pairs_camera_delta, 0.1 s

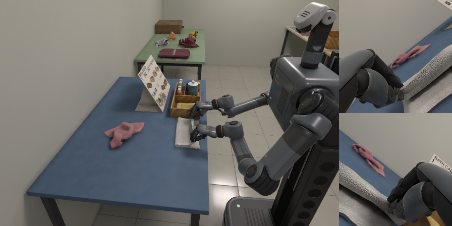R 144 23 1372, -56 70 45, -83 -50 -25, 0, tips 15 39 123, 24 53 125, 6 51 125, -14 43 56. L 129 136 1188, -55 65 53, 81 56 15, 0, tips 17 -38 124, 24 -53 126, 6 -48 124, -14 -43 56. Base. Camera 789, -1 -85 -52

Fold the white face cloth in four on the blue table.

R: position x=+1 y=+1 z=+2 rotation rx=+0.2 ry=+0.2 rz=+0.3 thumb thumb_x=+5 thumb_y=+28 thumb_z=-12 index index_x=-1 index_y=-15 index_z=-7 middle middle_x=+0 middle_y=-14 middle_z=-8 ring ring_x=+0 ring_y=-1 ring_z=+1 | L: position x=+4 y=+7 z=+0 rotation rx=+0.5 ry=-2.2 rz=+2.7 thumb thumb_x=+4 thumb_y=-31 thumb_z=-14 index index_x=-1 index_y=+19 index_z=-8 middle middle_x=+0 middle_y=+13 middle_z=-9 ring ring_x=+0 ring_y=+0 ring_z=+0
